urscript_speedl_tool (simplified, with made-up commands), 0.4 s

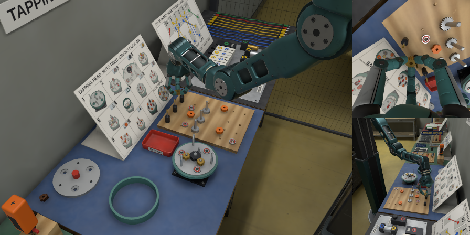R 3 761 986, 0 100 0, 7 0 -100, 17, tips 0 -17 152, 15 8 152, -14 8 152. Base. Camera 846, 0 68 73, 100 1 0

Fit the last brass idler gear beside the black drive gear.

speedl(in_tool([0.037, 0.205, -0.064, 0.00, 0.01, 0.34]), a=5)
rq_move(251)
set_thumb([0.000, 0.000, 0.000])
set_index([0.000, 0.000, 0.000])
set_middle([0.000, 0.000, 0.000])
set_base([0.000, 0.000, 0.000])
